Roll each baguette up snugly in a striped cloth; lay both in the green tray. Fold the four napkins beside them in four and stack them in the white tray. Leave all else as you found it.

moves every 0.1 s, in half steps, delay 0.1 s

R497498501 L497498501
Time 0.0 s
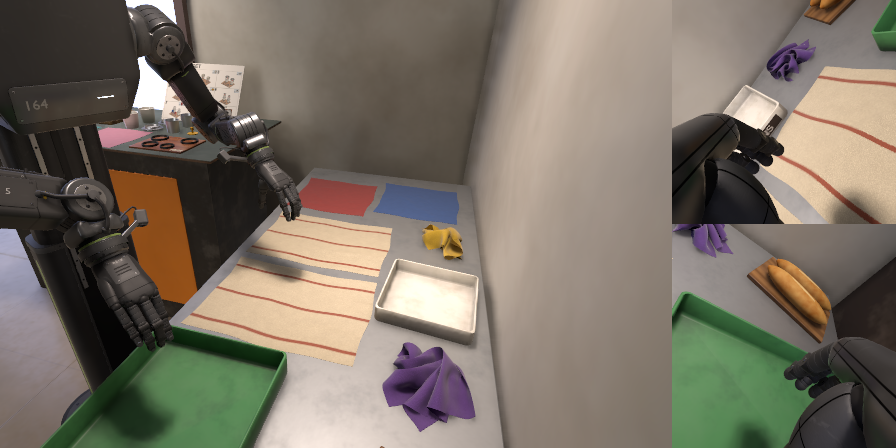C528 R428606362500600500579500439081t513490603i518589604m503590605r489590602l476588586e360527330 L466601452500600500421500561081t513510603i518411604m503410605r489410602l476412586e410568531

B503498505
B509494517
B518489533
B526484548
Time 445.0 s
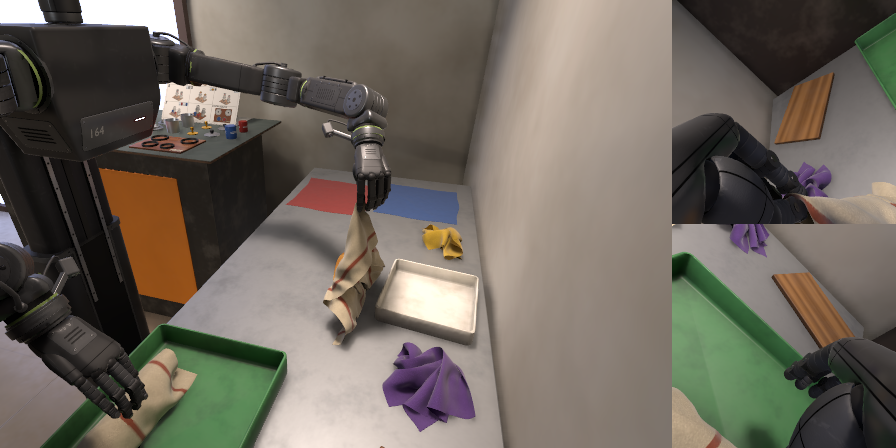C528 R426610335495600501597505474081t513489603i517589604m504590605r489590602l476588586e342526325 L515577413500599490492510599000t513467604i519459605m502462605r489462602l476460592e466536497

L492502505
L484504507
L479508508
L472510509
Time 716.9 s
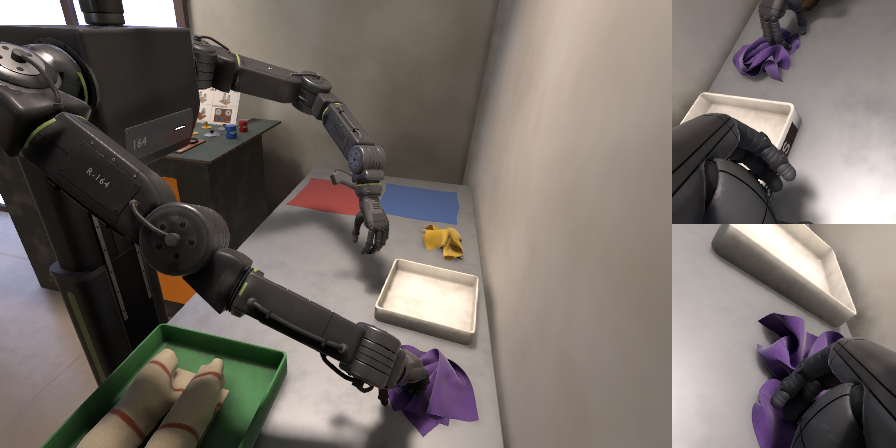C528 R530642361502600502571498571032t513512604i518558605m503557605r489556603l477558592e451565359 L518617442475597507452481586032t513483604i518439605m503438605r490438602l477436592e483543519

Rt500506500i500495500m500495500r500494499l500495500
Rt500507500i500495500m500495500r500494500l500495500
Rt500507500i500495500m500495500l500495500
Rt500508500i500495500m500495500r500495500l500495500
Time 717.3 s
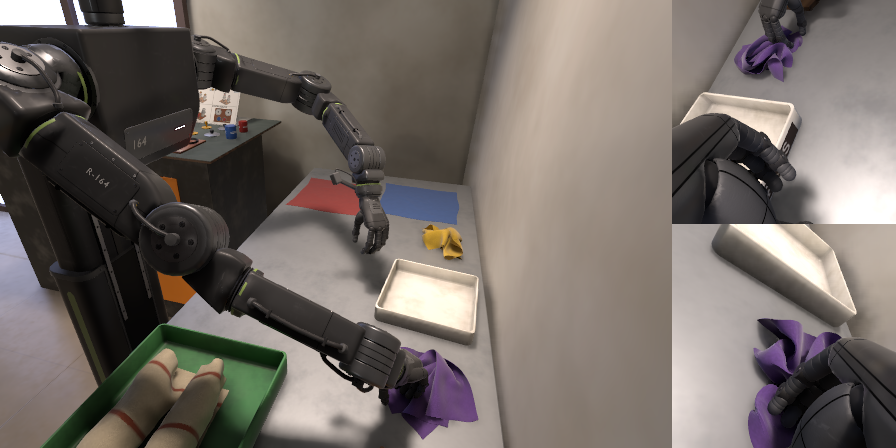C528 R530642360502600501571498571024t513514605i517551605m503551605r489548602l476551592e451565359 L518617442475597507452481586032t513483604i518439605m503438605r490438602l477436592e483543519

Rt500509500i500495500m500495500r500494500l501494500
Rt500510499i500495500m500495500r500494500l501494500
Rt500511499i500495500m500495500r500494500l500494500
Rt500511499i500495500m500495500l500495500
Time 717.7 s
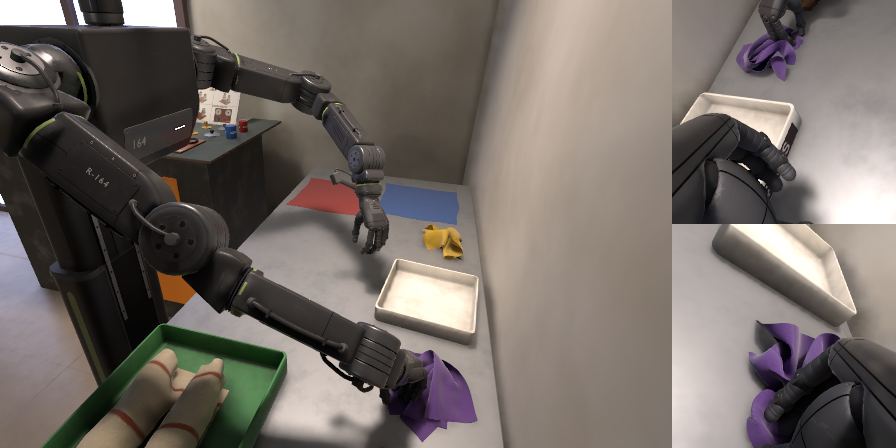C528 R530642360501600501571498571014t513518605i517545605m503544605r489542603l477544592e451565358 L518617442475597507452481586032t513483604i518439605m503438605r490438602l477436592e483543519

Rt500509500i500495499m500495500l500496500
Rt500507500i500496499m500496500
Rt500508500
Rt500509499
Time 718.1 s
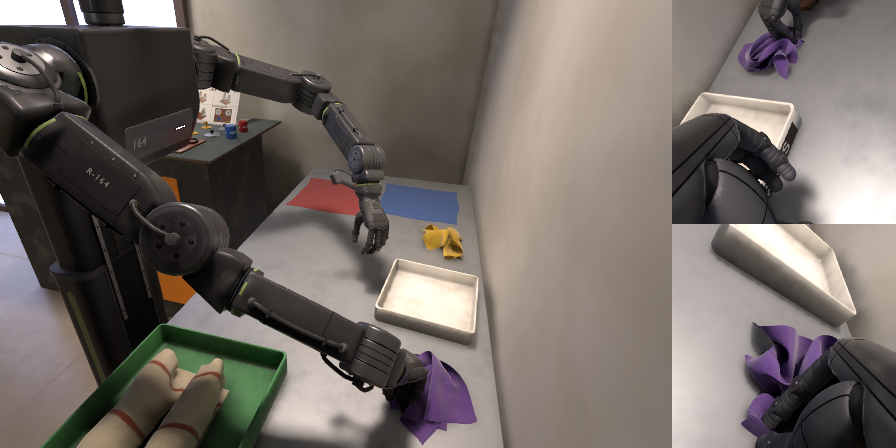C528 R530642360502600501571498571001t513525605i518540605m503539605r489539602l477540592e451565358 L518617442475597507452481586032t513483604i518439605m503438605r490438602l477436592e483543519

Rt500510499
Rt500511499
Rt500512499
Rt500514498
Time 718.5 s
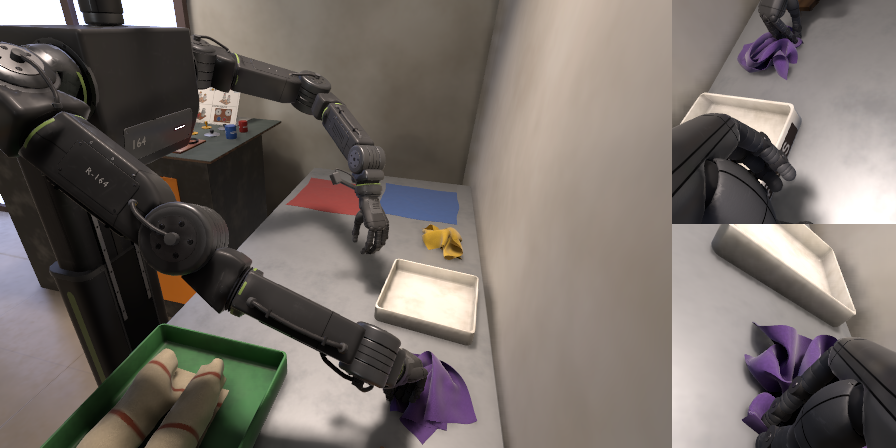C528 R530642360501600501571498571000t513527607i518540605m503539606r489539602l477540592e451565358 L518617442475597507452481586032t513483604i518439605m503438605r490438602l477436592e483543519

Rt500515496i500496499m500497499
Rt501526492i499490496m501494497
Rt503534486i498486493m501492495
Rt503536485i497486493
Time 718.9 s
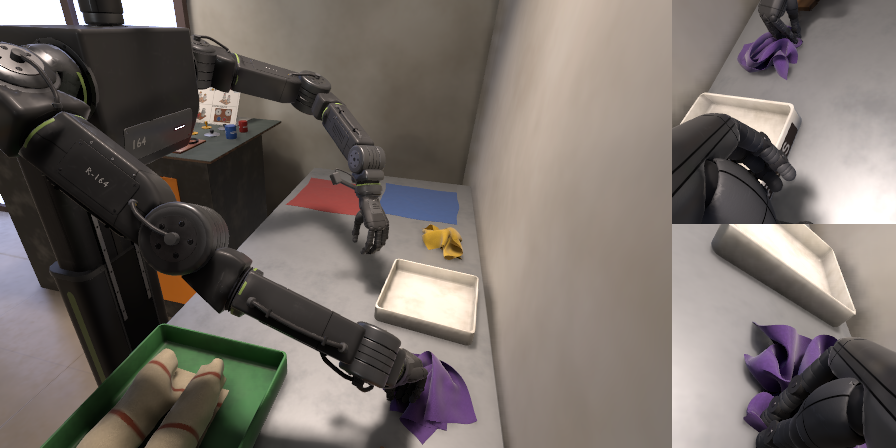C528 R530642360502600501571498571000t513528607i520540605m504539606r489539602l477540592e451565358 L518617442475597507452481586032t513483604i518439605m503438605r490438602l477436592e483543519

hold
hold
Ri498485493
hold
hold
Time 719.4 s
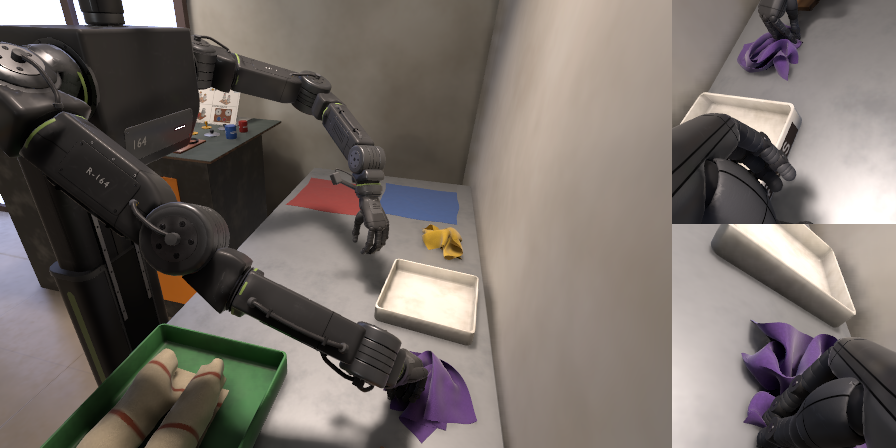C528 R530642360502600501571498571000t513530607i518541605m505540606r489539602l477540592e451565358 L518617442475597507452481586032t513483604i518439605m503438605r490438602l477436592e483543519

hold
hold
hold
hold
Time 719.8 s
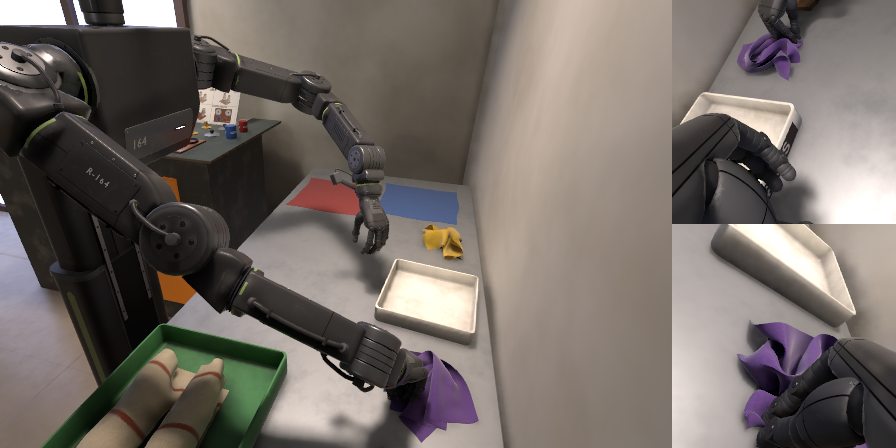C528 R530642360502600501571498571000t513530607i518541605m505540605r489539602l477540592e451565359 L518617442475597507452481586032t513483604i518439605m503438605r490438602l477436592e483543519

hold
hold
hold
hold
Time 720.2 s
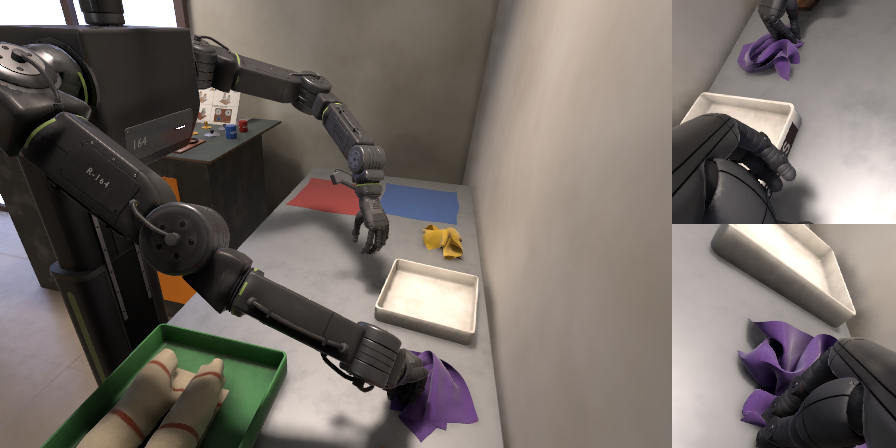C528 R530642360502600501571498571000t514530607i518541605m505540605r489539602l477540592e451565358 L518617442475597507452481586032t513483604i518439605m503438605r490438602l477436592e483543519

hold
hold
hold
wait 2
R491502499
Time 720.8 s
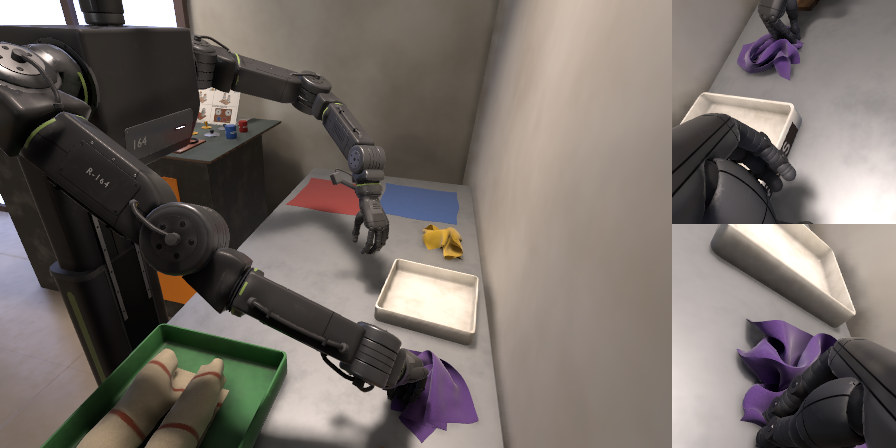C528 R530642361502600501571498571000t514530607i518541605m505540605r489539602l477540592e451565359 L518617442475597507452481586032t513483604i518439605m503438605r490438602l477436592e483543519

R490498501
R488490500t502534486
R487482502
R485470503
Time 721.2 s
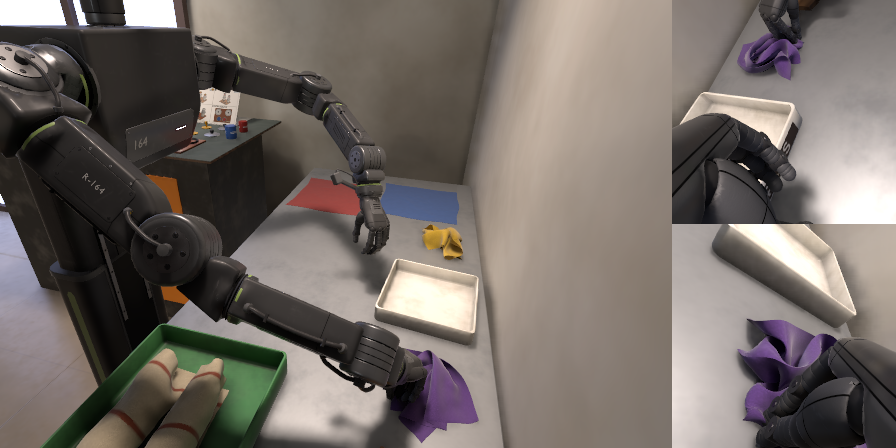C528 R529641361502600501571498571000t514530607i518542605m505540606r489539602l477540592e448568357 L518617442475596507452481586032t513483604i518439605m503438605r490438602l477436592e483543519

R481462505
R475456506500504500500
R473452507500506500500
R467452508500508500500
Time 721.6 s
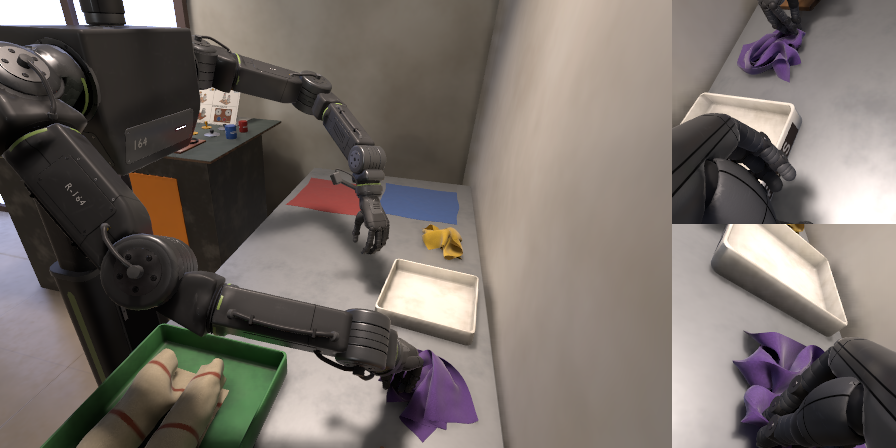C528 R527635361502600501572498570000t514531607i518542605m505540606r489539602l477540592e441573351 L518617442475596507452481586032t513483604i518439605m503438605r490438602l477436592e483543519

R463452511502508501500
R462458513502508501500
R468464511502508501500
R474474508
